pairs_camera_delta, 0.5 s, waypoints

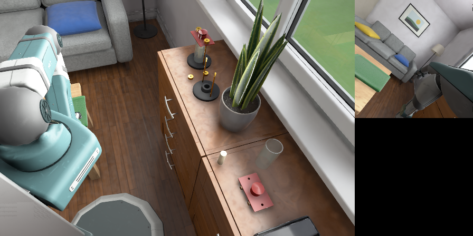R -402 54 972, -16 19 97, -17 -97 16, 96, tips 15 -12 123, 21 106 124, 4 106 125. Base. Camera 810, 3 -59 -80

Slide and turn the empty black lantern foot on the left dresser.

position x=+41 y=-35 z=+6 rotation rx=-1.4 ry=+6.0 rz=+6.9 grip=-24 thumb thumb_x=+0 thumb_y=+17 thumb_z=+1 index index_x=+0 index_y=-18 index_z=+2 middle middle_x=+0 middle_y=-17 middle_z=+0 | base forward=+0 left=+0 turn_left=+0.0
